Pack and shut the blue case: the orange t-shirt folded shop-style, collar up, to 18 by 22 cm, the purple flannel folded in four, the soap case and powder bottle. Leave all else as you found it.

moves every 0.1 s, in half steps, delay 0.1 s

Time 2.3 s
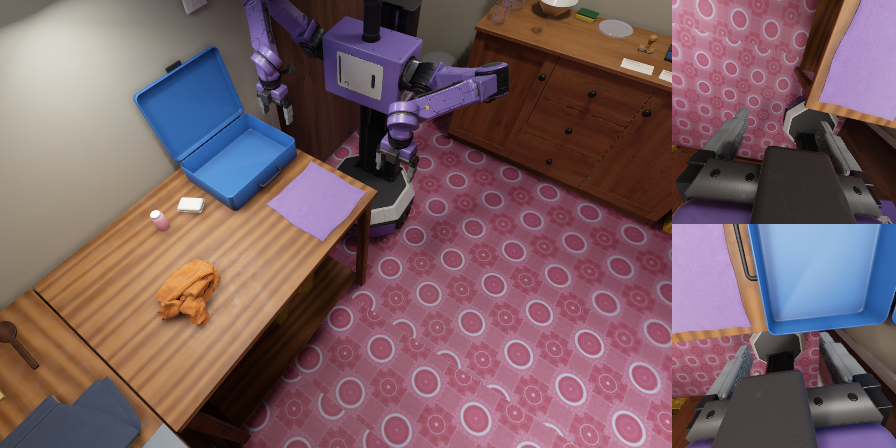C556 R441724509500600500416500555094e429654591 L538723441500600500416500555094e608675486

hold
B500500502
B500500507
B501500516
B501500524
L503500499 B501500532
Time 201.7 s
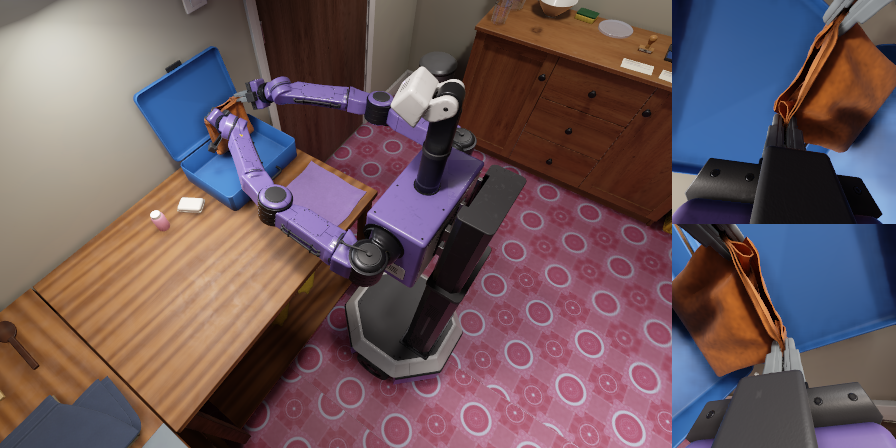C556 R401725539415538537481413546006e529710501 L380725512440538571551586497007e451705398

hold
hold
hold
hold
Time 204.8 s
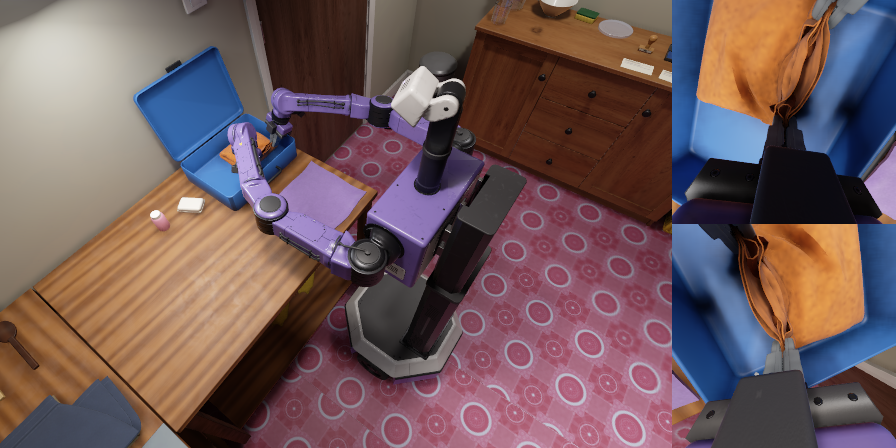C556 R432763515469595503433476570005e532716504 L412763488488595529587524456007e449709394

R520516486 L520516484487500489500
hold
R505504498498500495500
hold
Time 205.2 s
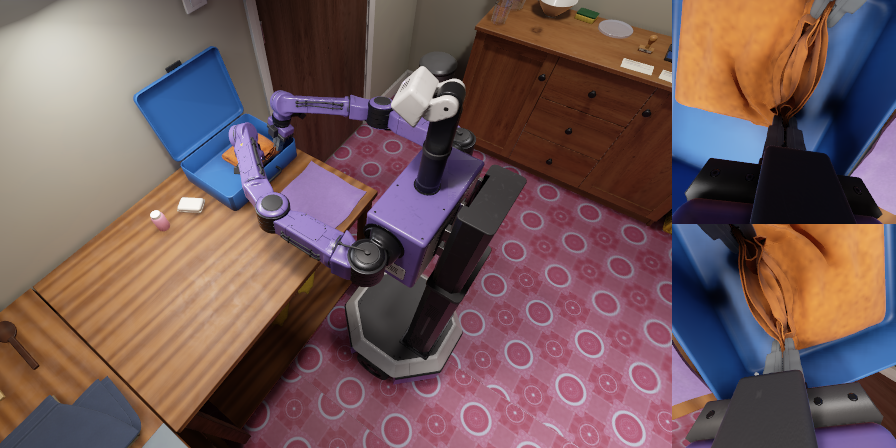C556 R434765513476597500431483570005e531716503 L415765486494597522588516455007e450710396

hold
R501500498
hold
R501500498500500500511 L500500500500500500509
R503500499 L501500498
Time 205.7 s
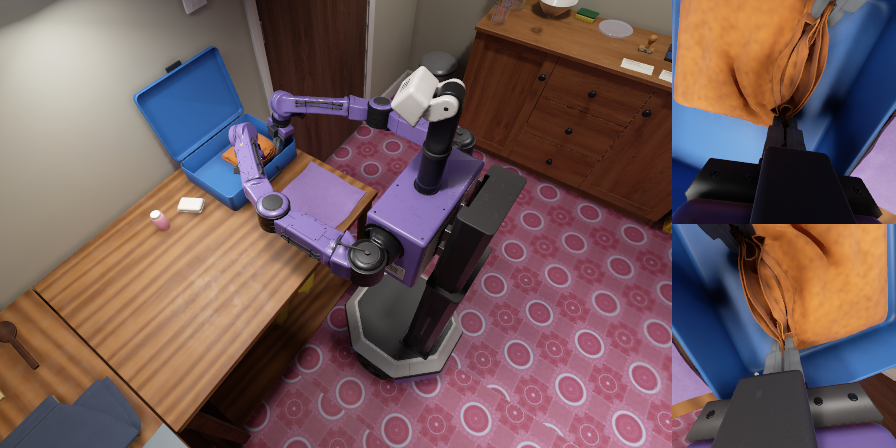C556 R435765513477597500430484570005e530716502 L415765486494597522588516455007e450710396

R505500498500500500515 L503500497500500500519
R508498496 L506498494
R511496493500500500505 L511496493500500500505
R512492491 L514492490
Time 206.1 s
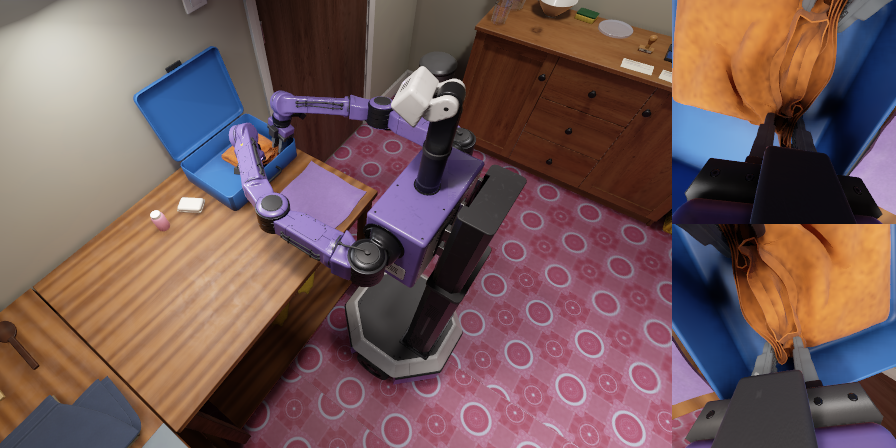C556 R435765513477597500430484570026e531716503 L415765486494597522588516455026e450710396

R515488488 L514488490
R517482487 L517482487
R520476486 L520476486
R523468483e520492522 L523466483
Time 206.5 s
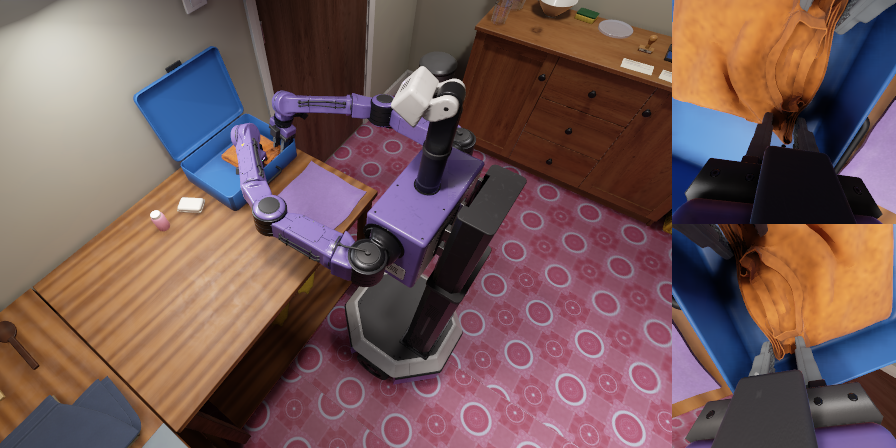C556 R437764511477597500430484570031e534716506 L417764484494597522588516455031e448709393

R525458483e521492520 L523458483
R523448483 L523448483e490478473
R522438485 L522436485
R520428486 L522426485
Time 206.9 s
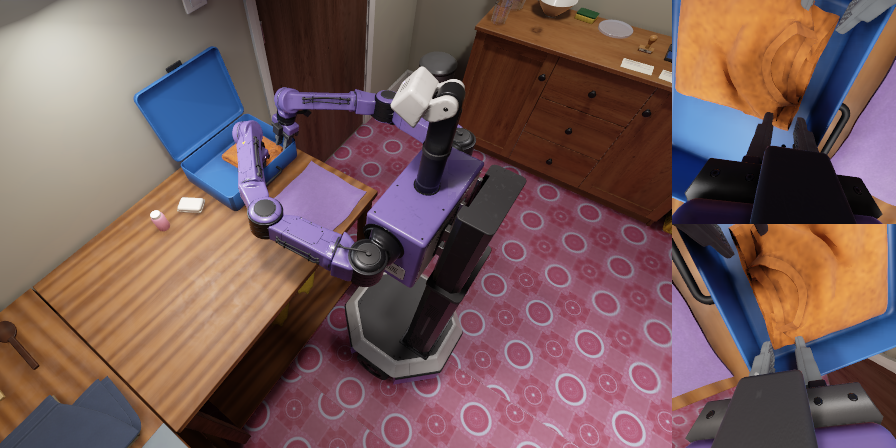C556 R441758509477597500431483570031e537714509 L420758482494597522588516455031e446705388

R517420487 L520418486
R512430491 L512432489
R506456494 L506458496
hold
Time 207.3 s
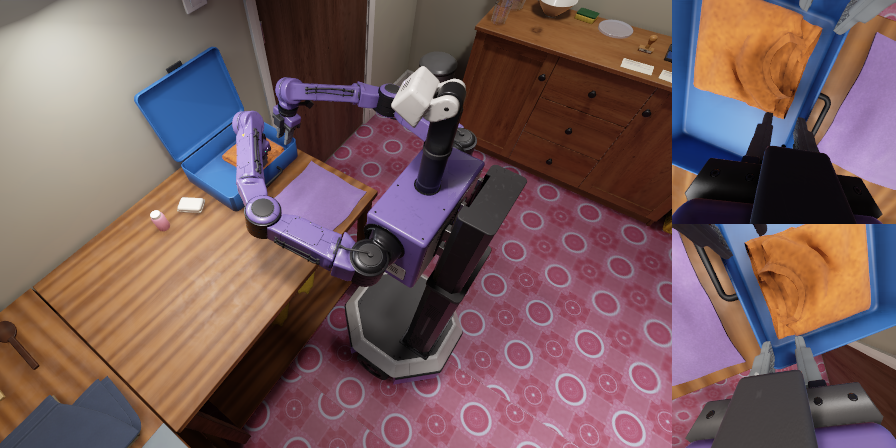C556 R443747507477597500431483570031e538709510 L424746479494597522588516455031e445700386

L500494500
hold
hold
B498500500
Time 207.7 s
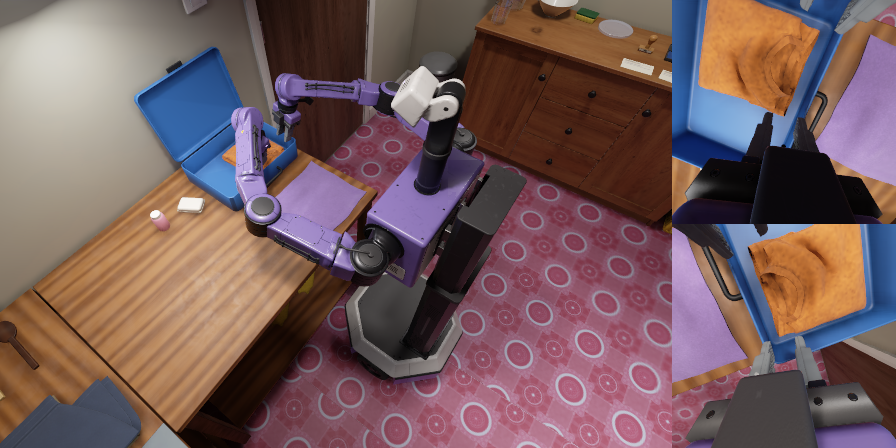C556 R444744506477597500430484570031e538708510 L424744479494597522588516455031e446698386

B489500500
B474500500
B461500500
B456500501
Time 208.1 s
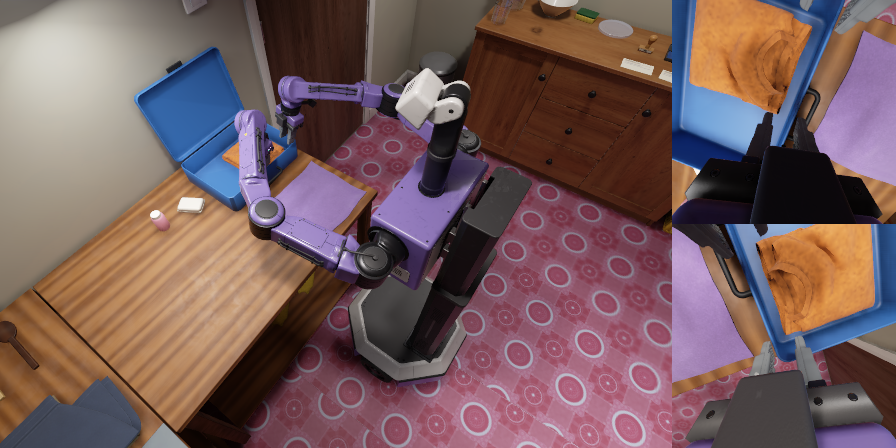C556 R448745503478597499430484570031e542708507 L428745476495598521588515455031e450698383

B462500501
B476500500
hold
hold
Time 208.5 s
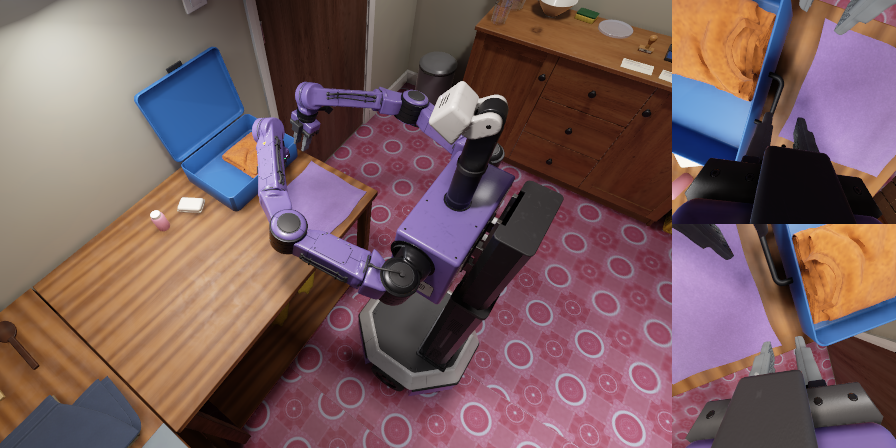C556 R460743493476597500430483570031e554707498 L441743466493597522588516455031e462698373

hold
hold
hold
R504500501500508500500 L514500490500492500500
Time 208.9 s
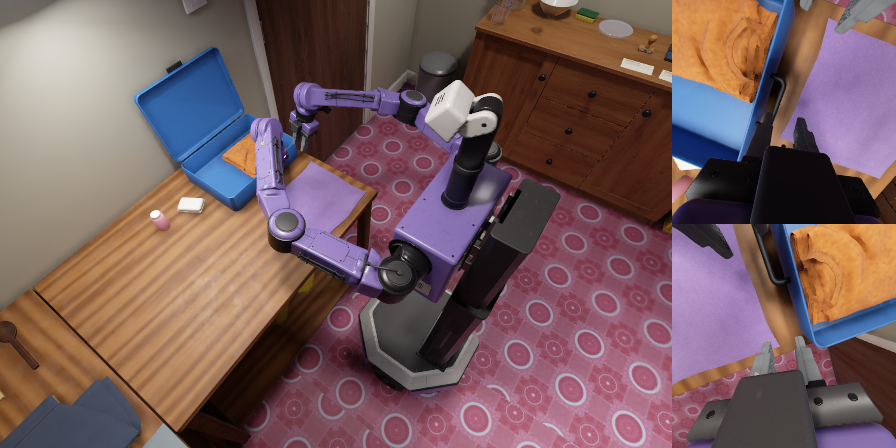C556 R460744494477597500430484570031e554708498 L440744467494597522588516455031e462698374

R504504506499516497500 L528502480499484497500
R509502505497530497500 L551502465498472495500
R513500505496540494500 L572498453496462494500e491472454
R517500506494546494500 L582500446496454494500e492470451
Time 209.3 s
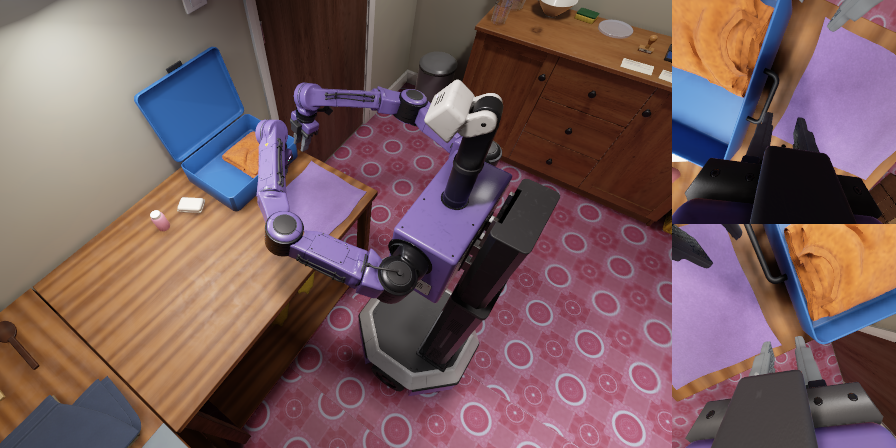C556 R460745494478598501437485576031e555707498 L444744464493598521592514463031e461697370

R516502508494550494500 L586502448494452492500e496468456
R516504508494550494500 L584504449494450492500e500466464
R515506505494550494500 L583504451494450492500e504464472
R515506505494550494500 L580504452494450492500e505466474
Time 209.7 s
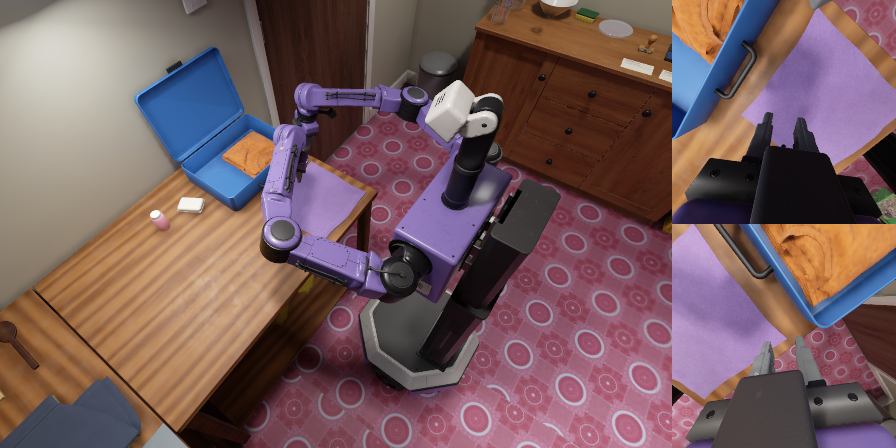C556 R463745496482598503459490591031e555705499 L457745456492598517599510487031e460692363

R514506503494550494500 L580504454494450492500
R514508503494550494500 L577504457494450492500
R514508503494550492500e495494496 L573504460494450492500
R512508502494550492500 L571506466494452492500
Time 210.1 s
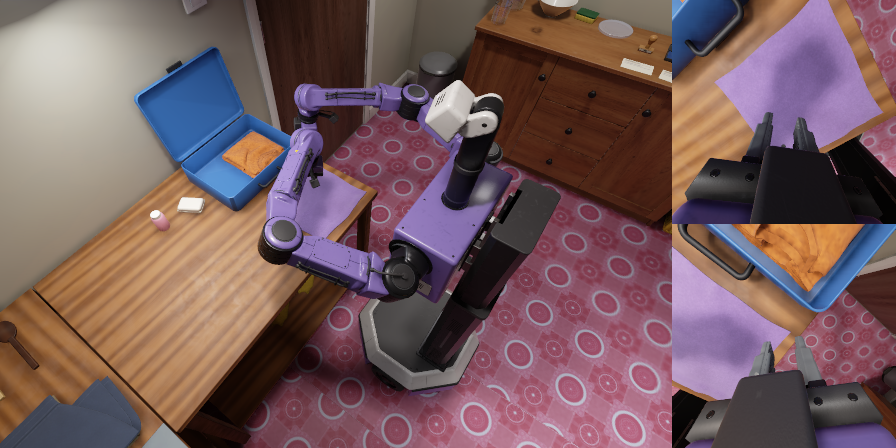C556 R465746496486599504485494599031e556703499 L469745448492599512599506514031e461686359

R513510500494550494500 L573508473494452492500e515468505
R511514498496550494500 L579514487494452492500e518472521
R511518498496550494500 L584518502494450492500e523474538
R511522498494550494500 L591522519494450492500e531474557
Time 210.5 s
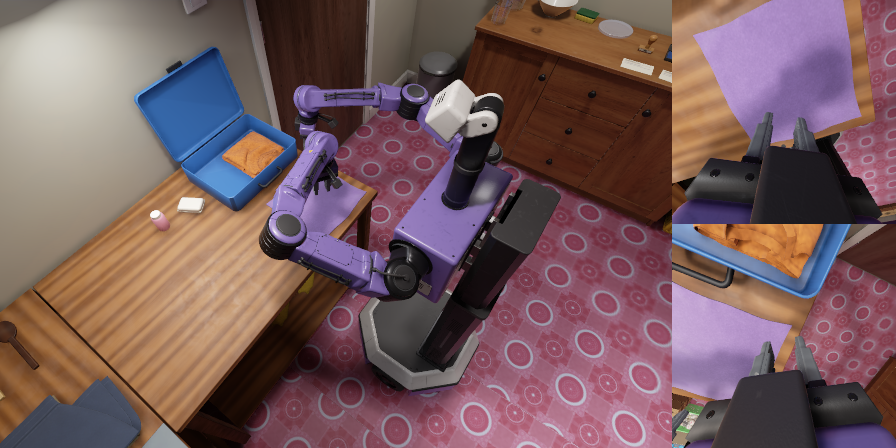C556 R467748496491600504512497599031e555702498 L481747445493600508592503539031e463681359

R511526500494550494503 L597526532494452492503e537476570
R511528500494548494500 L599530545496454492500e543482583
R510528497494546494500 L599534551496456492500e547488589
R510528497496544494500 L598534558496458494500e552496593
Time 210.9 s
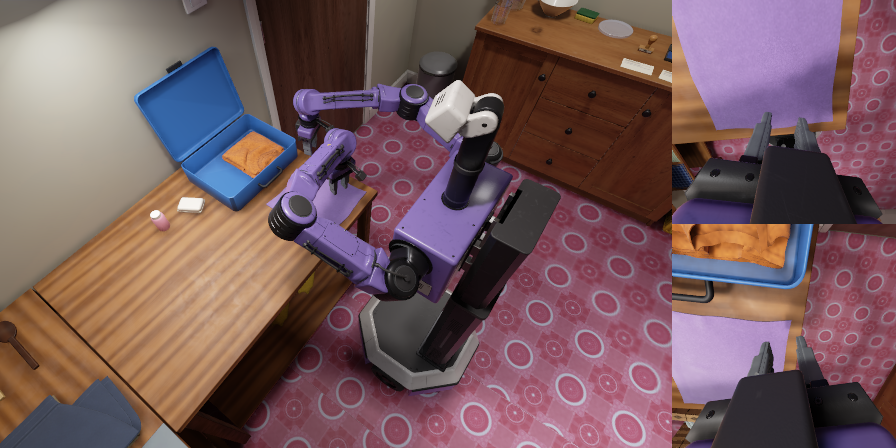C556 R469752496496600503538499593034e555702498 L496751449496600503579501562034e468677370

R508528496496542494500 L593534560496460494500e554502589
R507526498496536494500 L580530556498466495500
R505520498497528497500 L563524545499472496500
R503514497499518497500 L541516529
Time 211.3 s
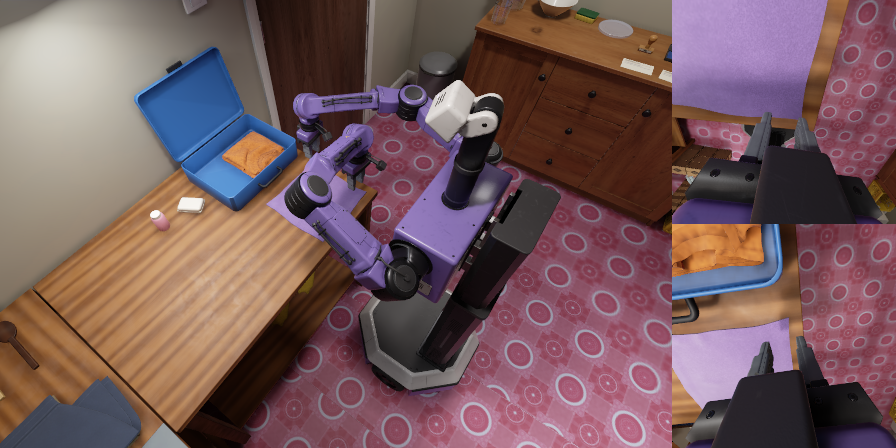C556 R470756495499600501557500582034e554703497 L510756458498600500564501577034e477676384

L520508515
R501502498
hold
hold
R499508502497502501500 L500508500500498500500
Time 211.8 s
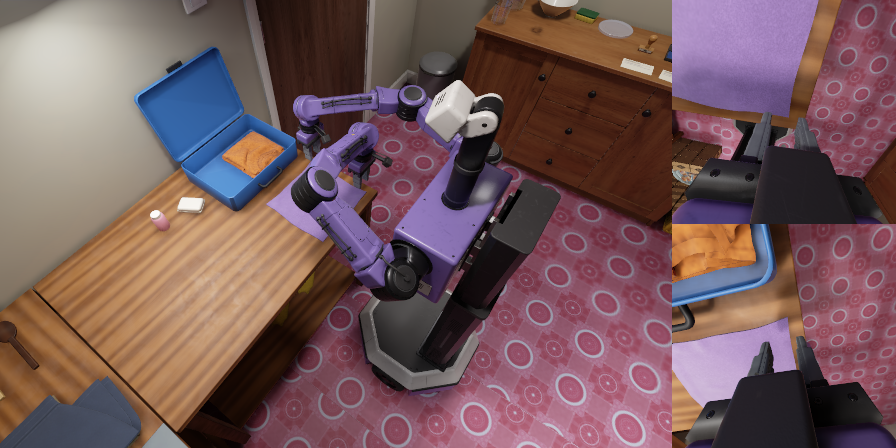C556 R470757495500600501562499578034e554703497 L513758461500600500559500580034e480677388

R497518501497502503497 L497516501497496501497
R495532502494506504500 L496532501495496502500
R493542502492506506500 L495542502492494504500e507520522
R495550502494506504500 L497550503e505526523
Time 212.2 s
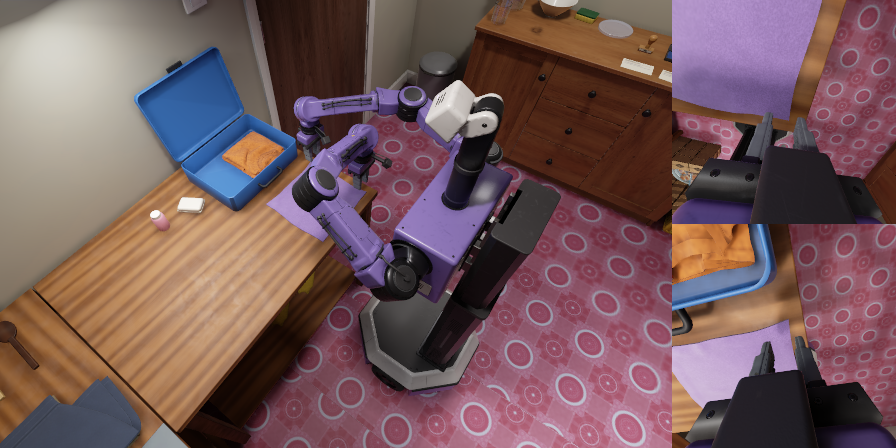C556 R470760495499600499563502577031e554704498 L513761461499600499558502581031e481677389

R496552501494506504500 L497552501495496502500e503526520
R498548499 L500546500e502522518
R500538500 L500536500e500516511
R500524500 L500522500e500510506
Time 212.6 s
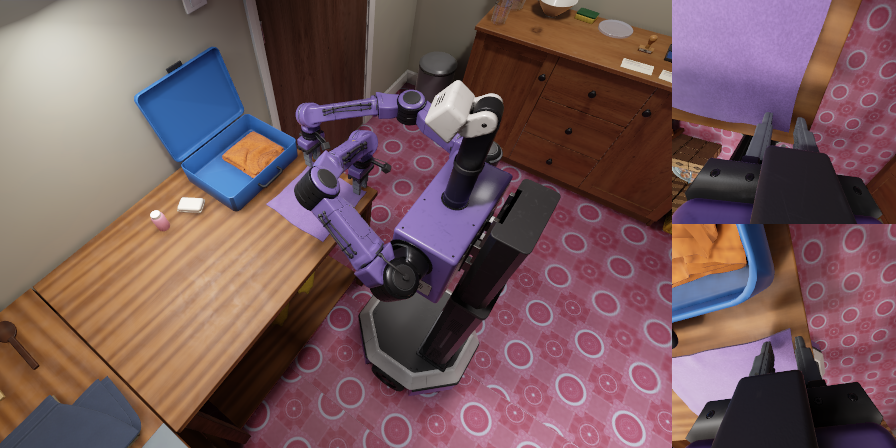C556 R469768495497600496566505575031e555708498 L513768461498600496556505582031e482681393

Le499506504
hold
hold
hold
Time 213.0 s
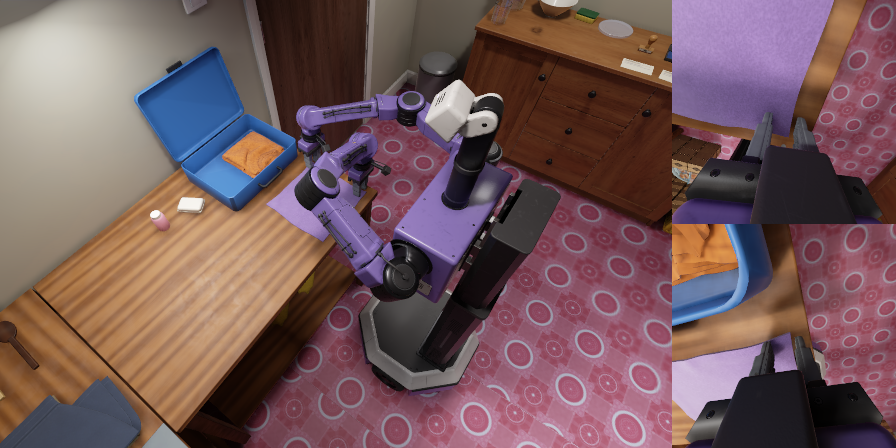C556 R469770496496600496566506575031e555709499 L513770461498600496556505583031e482683394

L500500500
L500502500
R501506498 L501506498
R501512498 L499512497499500502500
R501514498 L501512498
R500512500 L501512498
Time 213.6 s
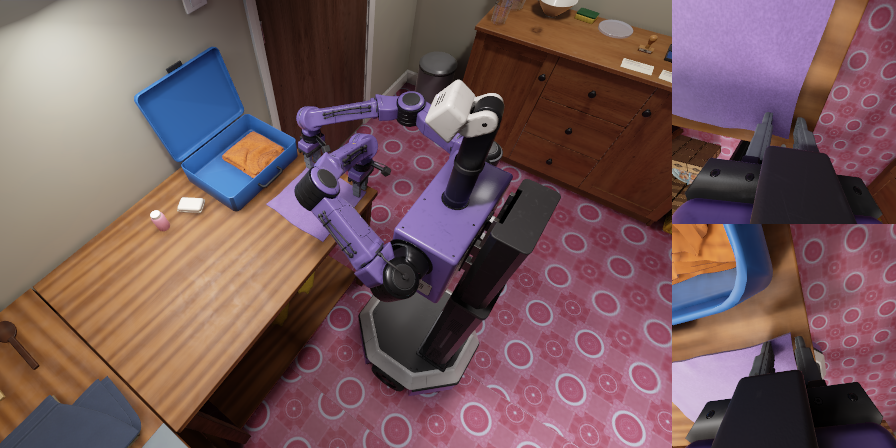C556 R469771495496600496566506575031e555710499 L513771461497600496556505583031e482683394

R500510500 L500508500
R500510500501500498493 L499506497500500500493
R499508497 L497504497
R497506497503500499490 L496504494501498498487
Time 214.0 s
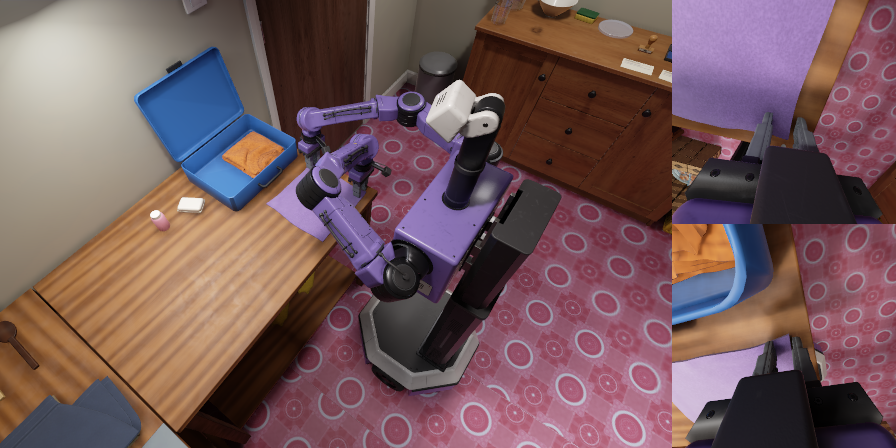C556 R469772495496600496566506575024e555710499 L513771461496600495556506582025e482683394

R496506494501500498490 L496504494
R495508496501500498496 L496506494501500498491
R494508494 L494504492500500500491
R496508494500500500496 L494506492500500500497
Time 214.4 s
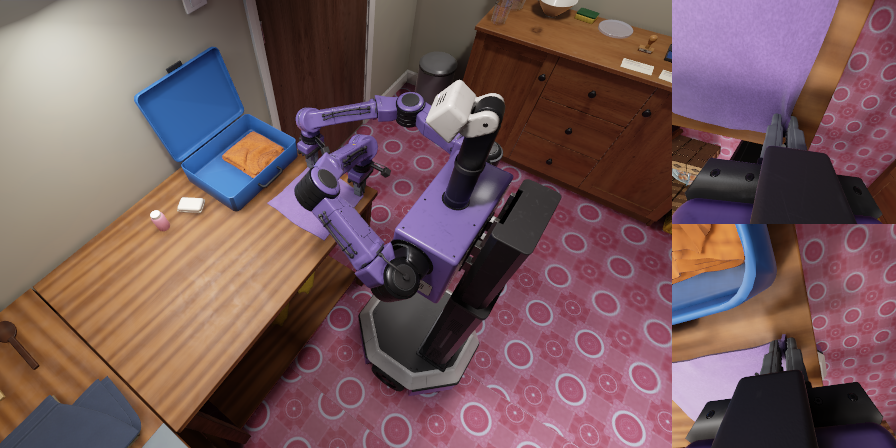C556 R468772494496600496566505575011e554710498 L512771460497600496556505583009e481682393

R494506494 L494504492
R494506494 L494506494
L494504494
hold
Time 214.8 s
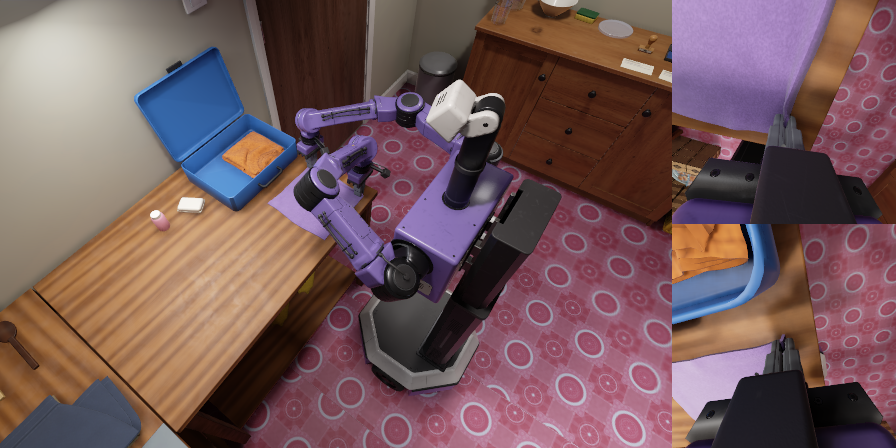C556 R468772494496600496566506575006e553710497 L512771459497600496556505583004e481682392

L496506494
R496506499
hold
hold
hold
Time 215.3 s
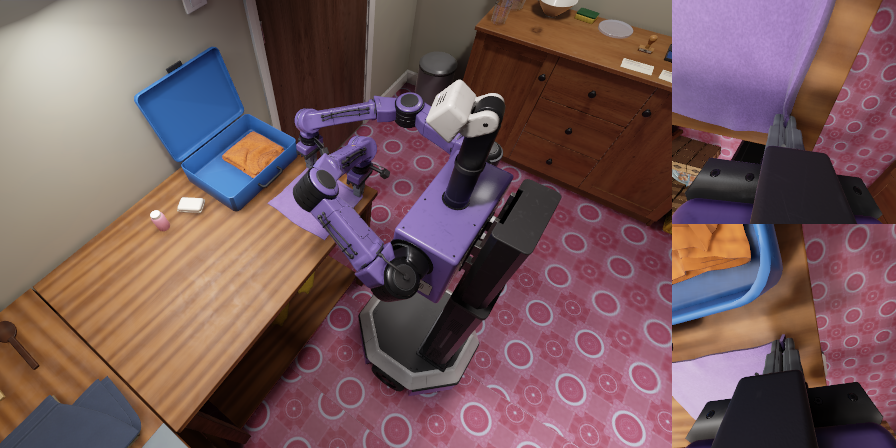C556 R467772493496600496566506575006e553710497 L511771459497600496556505583004e480681392

R497494497502500501500 L497494497501500498500
R496480494503500503500 L496480494
R491460488504498506500 L491460488504502495500
R487442483506498508500 L487444483506502496500e479474457
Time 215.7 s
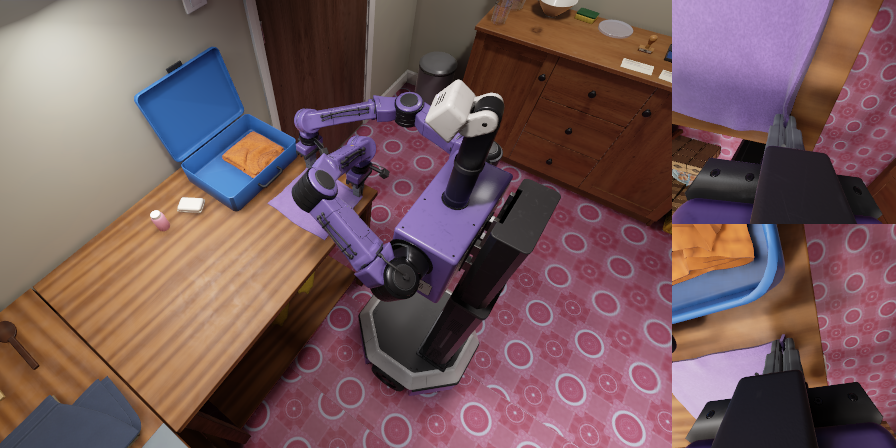C556 R467770493496600497566505575006e553709497 L511770458497600497556504583004e480681391

R481436474507496509500 L481436474508502494500e470472441
R474438465507496511500 L476438466511502493500
R468444459509496512500 L468446459511502493500
R463450453509496512500e484480480 L465452454511502493500
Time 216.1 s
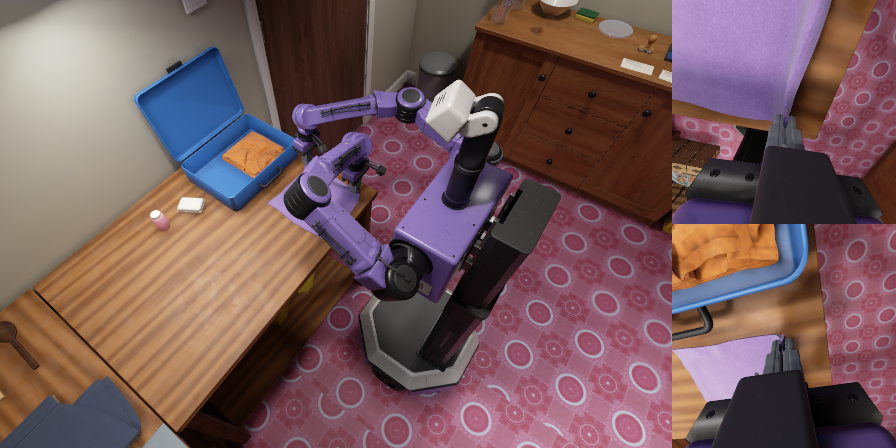C556 R464761489491600500564506577006e553704496 L508760454500600502557498582004e476677383

R463458449509496512500 L463458449511502493500
R462464446508496513500 L462464446512502491500e461498410
R458470445508496513500 L458472443512502491500e461506406
R457476442510496514500 L457478442510502491500e463512405
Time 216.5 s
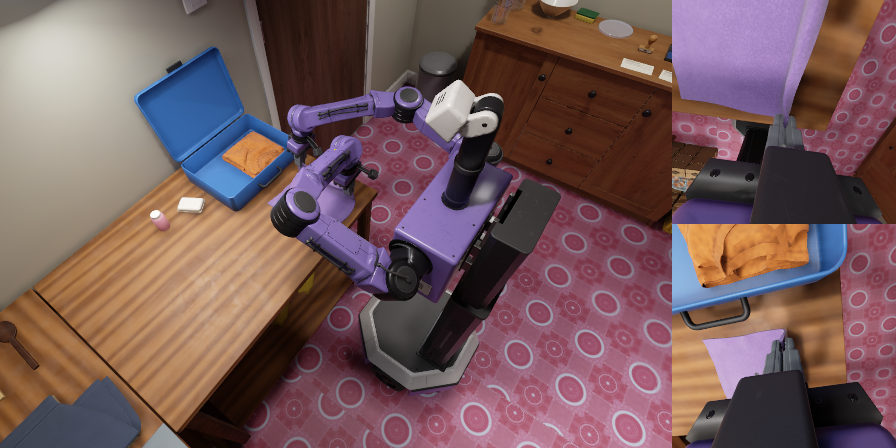C556 R458754481484599505562506578006e550701493 L502754447504600508557491581004e470674370

R455482442510496514500 L455484440509502493500e467516406
R455488440510496514500 L457490441511502493500e470522405
R455494440510496514500 L457496441511502493500e473528402
R455500440510496514500 L457502441512502491500
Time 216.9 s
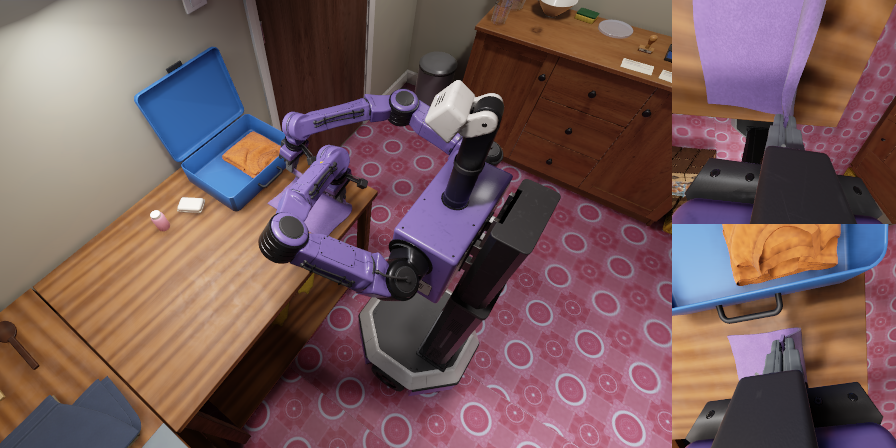C556 R451751472477597509560506580006e546699488 L495751438509599514558483580004e464676355

R455506440508496513500 L455508440512502491500
R457510442508496513500 L457512441512502491500
R457518442510496514500 L459520441511502493500
R458526443509496516500e475516462 L460528444511502493500
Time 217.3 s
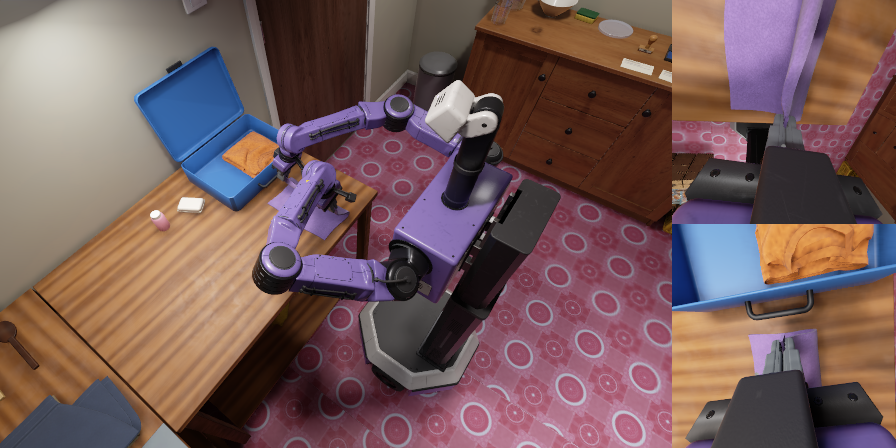C556 R444752463470595513558506581006e541699481 L487752428513597521558475578004e461682339

R461534448510494514500e478526465 L463536449511502493500
R466544452508494513500e478526467 L464546451509502493500
R469552462508496513500e481526470 L470554460509502493500
R477560469508496513500e485526478 L476560466509502493500
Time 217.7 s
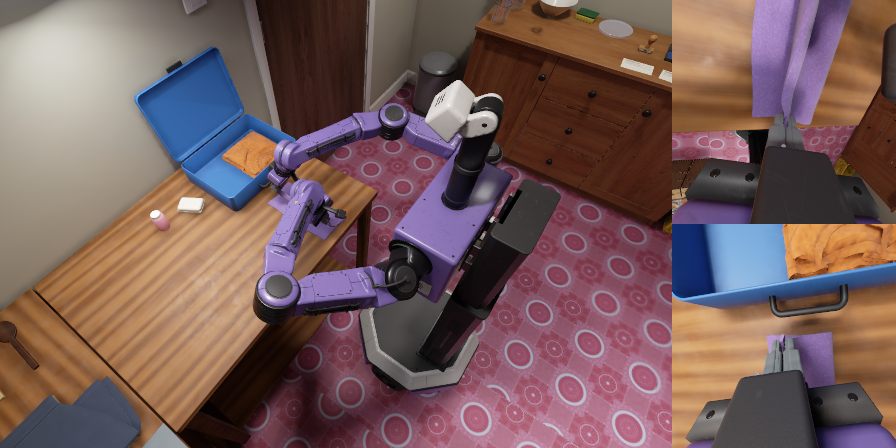C556 R438758455464591517555506583006e537702475 L481758420517595526557469576004e461689326

R485556478507496511500e488526485 L485556478508500494500
R490548486 L493548485506500496500
R496530494502498505500 L496532492
hold
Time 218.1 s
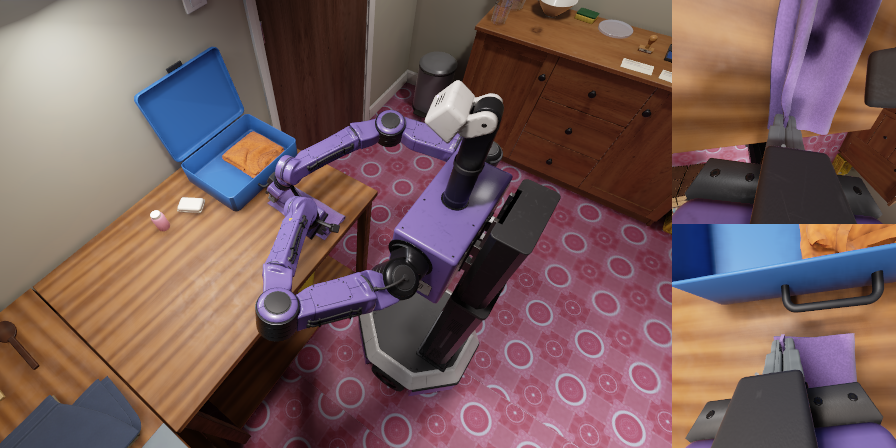C556 R435766451459589520553506584006e535706472 L479767417521593530557464574004e461696319

R500506500
R500502500501500503490
hold
R500500500500500500500
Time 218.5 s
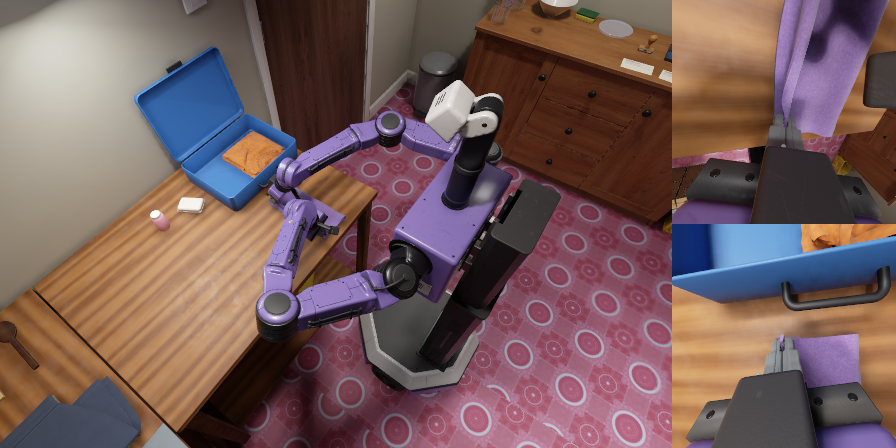C556 R435767451458588520553506584005e535707472 L478768417521593530557463574004e461697319

R499500502
hold
hold
hold
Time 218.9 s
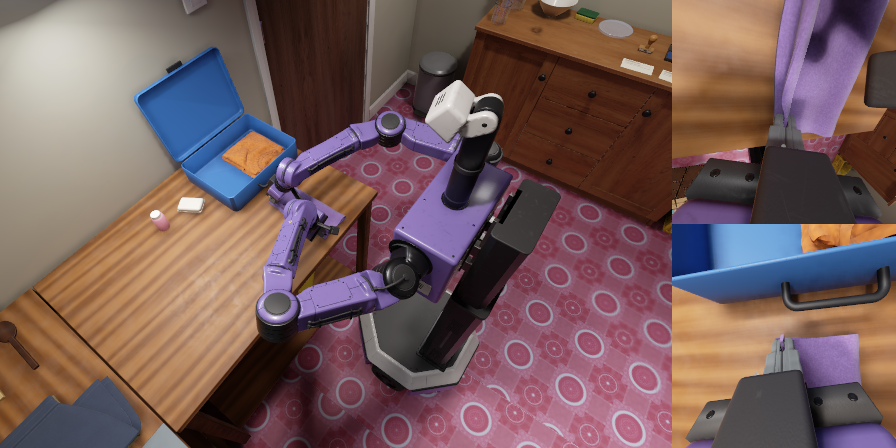C556 R435767451458588520553506584005e535706472 L478768417521593530556463574004e461697319

R498500499500500500510 L501498498500500500507
R497498497500500500520 L499498497500500500520
R496496494 L496496494
R495492490500500500506 L494494492500500500506
R495490490 L493490489
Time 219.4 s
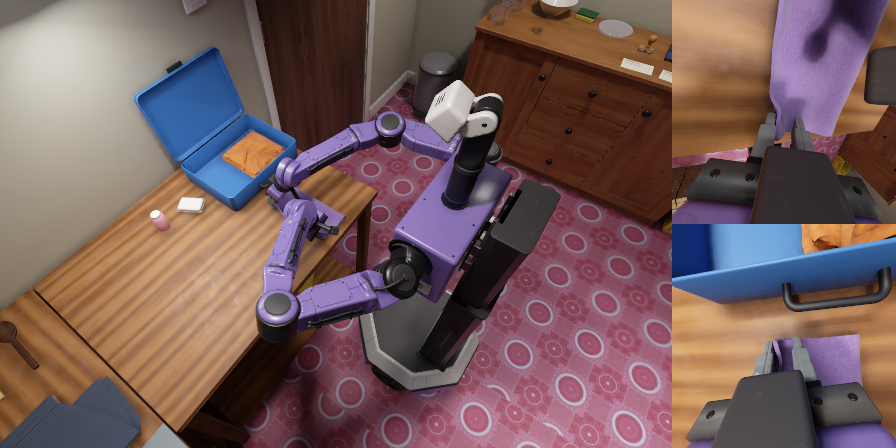C556 R434767451458589520553506584025e535707471 L478768416521593530556463574024e461697318

R495488490 L495488490500502500500
R495474490 L495476490499506502500
R496458492 L494460492501512504500e506498489
R500434494 L494444492499522508500
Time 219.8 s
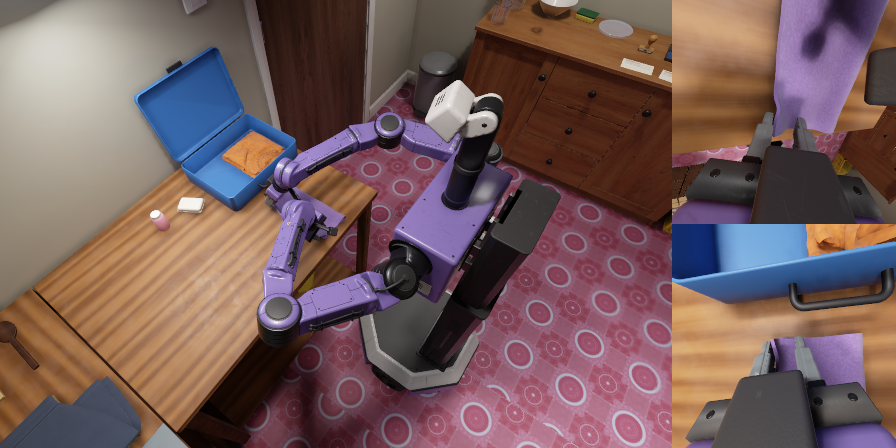C556 R434765449458589520554506584031e534706469 L477766415521593530557463573030e462697316

R505420498e507466505 L498436493498532512500
R514420503e512464515 L499444496497538516500
R521430512e517466525 L503456499496542518500
R531442521e523466538 L508468503496544518500
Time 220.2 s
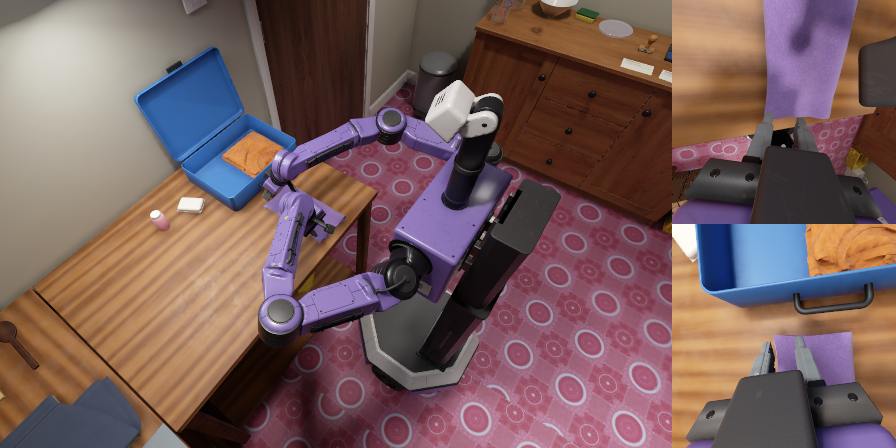C556 R434755449458588520553506584031e535701470 L477757413520594527569467565030e463695315

R539448528e532468549 L509476503496544518500
R548454538 L513480505498544518500
R554460544 L515484505498544518500
R561464549 L517486506498544518500
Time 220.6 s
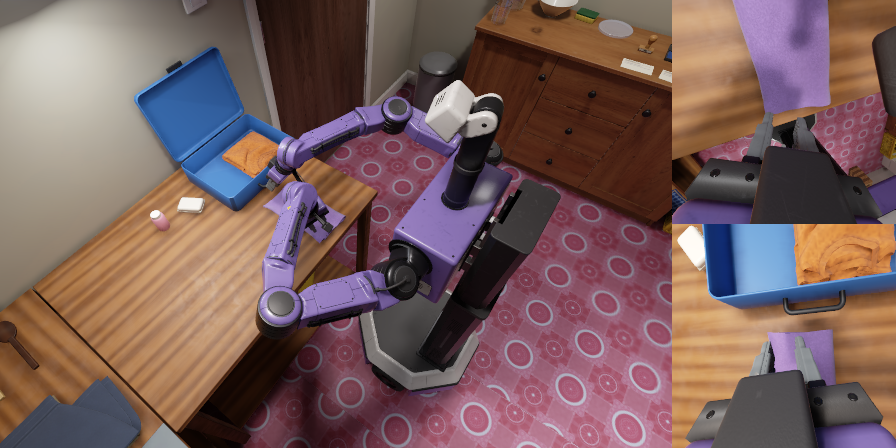C556 R439746452458588520553507584031e539696477 L478752414516596521585476547030e462692319

R565470550e553472565 L516490508496544518500
R567474551e556478564 L516492508496544518500
R568478549e559484563 L516494508496544518500
R568480547e560486559 L516498510496544518500
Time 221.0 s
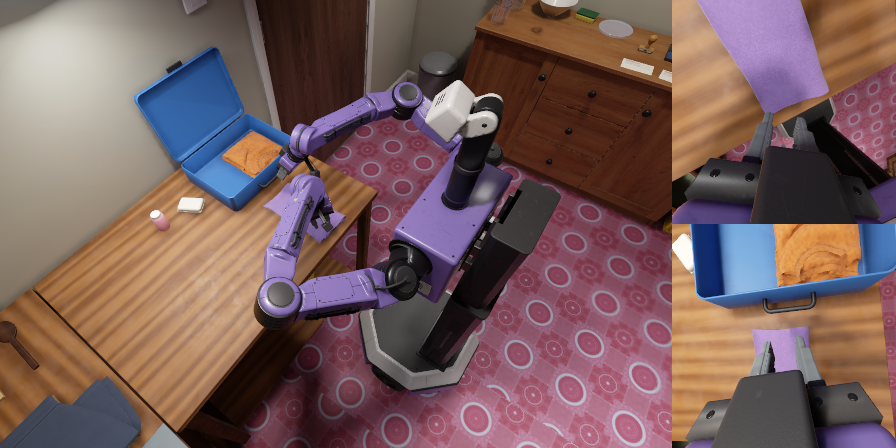C556 R449741460457588520553507584031e547691487 L480751415511598516596485525030e461689323

R570484543e561488555 L514500509498544518500
R572486542e564488552 L513502511498544518500
R577486542e569488550 L515502512498544518500
R581486541e574490549 L514502513496544518500
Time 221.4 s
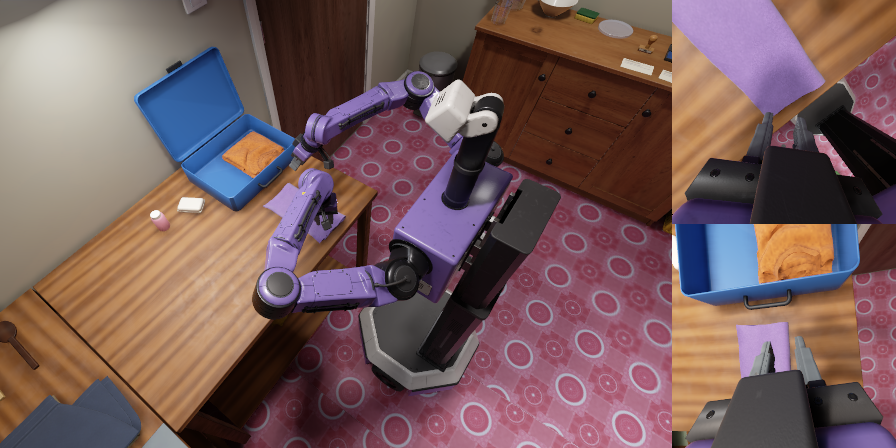C556 R460738467457588520553507584031e557689496 L483750416505599513600495502030e461687328

R585488541e579492547 L514504513496544518500
R590488540e583494546 L516506516496544518500
R594490539e589498544 L516508516498544518500
R599492539e594502541 L516508516498544518500
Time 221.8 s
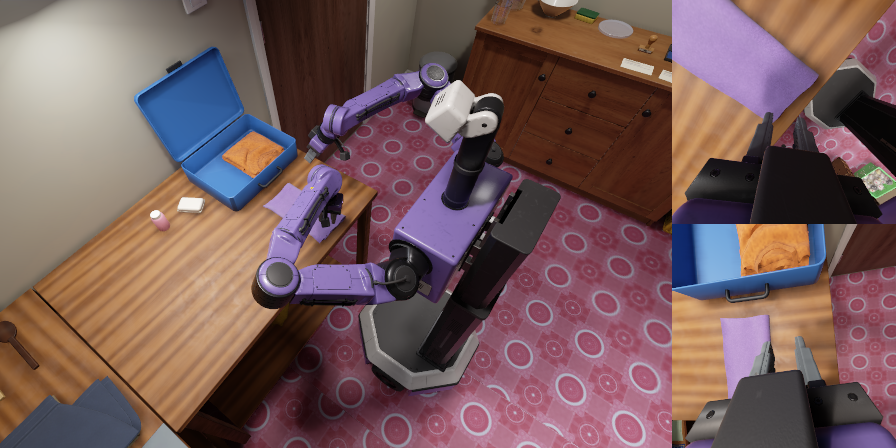C556 R473735473457588520553507584031e569687503 L485751418498599511597505478030e460686333

R603494538e599504537 L516510516498544516500
R605496539e604510534 L517512519498544516500
R606496537e606514529 L517514519498542516500
R594498533e596514521 L515514518497536516500
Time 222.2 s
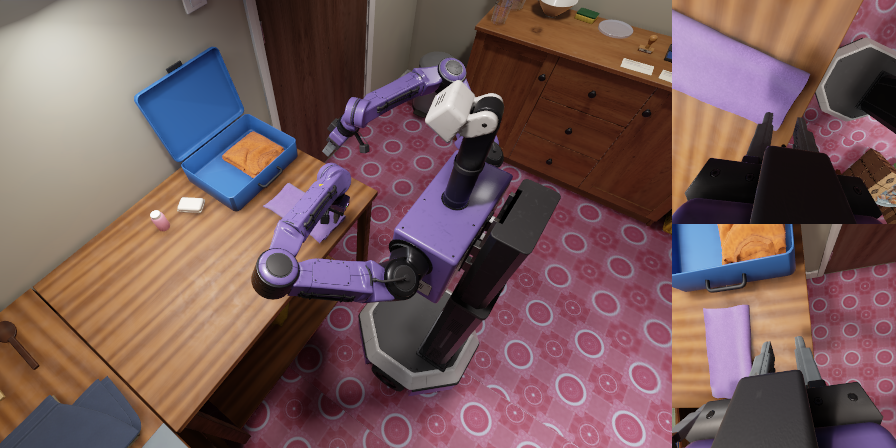C556 R488734479457588520553507584031e585688510 L487753421491599511588513455030e459686338

R576500526e579516515 L512512515498528512500
R549500517501500498500 L507508509499518508500
hold
hold
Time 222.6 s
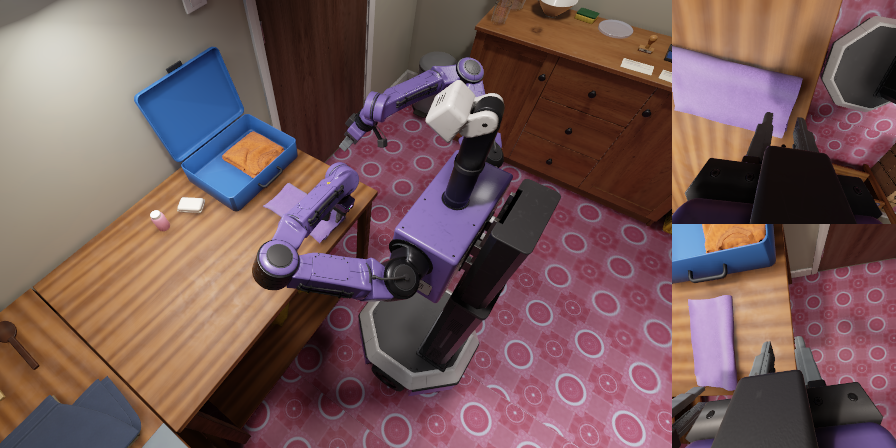C556 R501734483457588520553507584031e598690512 L489755423486598512578519441030e459686343

hold
hold
L487498502500508500500
R501502498499502497500 L472496501500516500497
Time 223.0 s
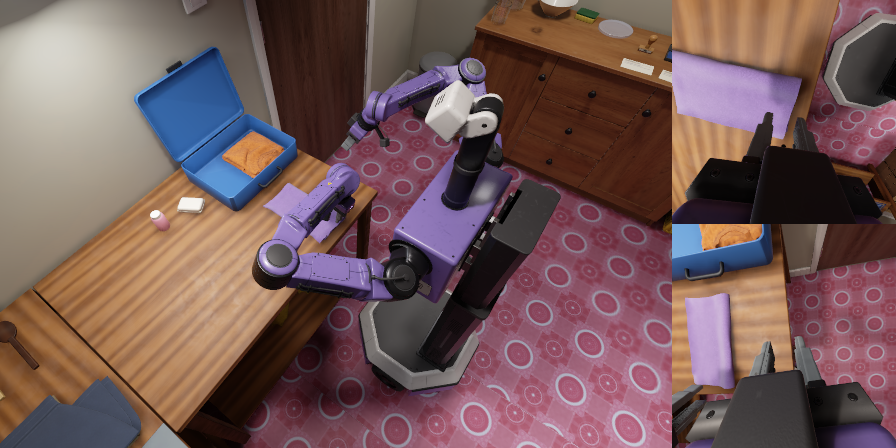C556 R502734484458588520553506584031e599690512 L489755423485598512577519439030e459686344

R501504492500502494500 L453492502500528500500
R501506485499502491497 L437490503498536499500
R499508478500502489500 L428490507498542499500e491538465
R497508473498502489500 L423490507500546500500
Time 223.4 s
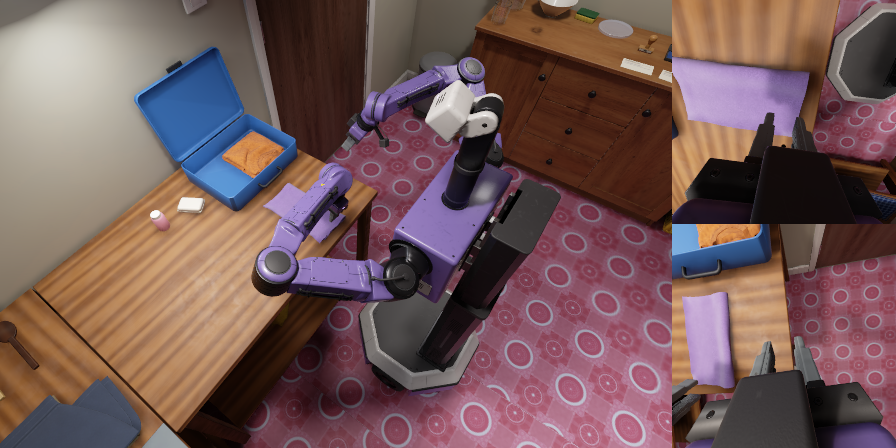C556 R503734483460589520554505584028e598690512 L484754424487598514569519430027e458689340

R492510468498504489500 L425492508500548500500
R489512464498504489500 L425494510499548502500
R487514457498504489500 L428494513499546502500
R486516455498502489497 L431496516499546502497
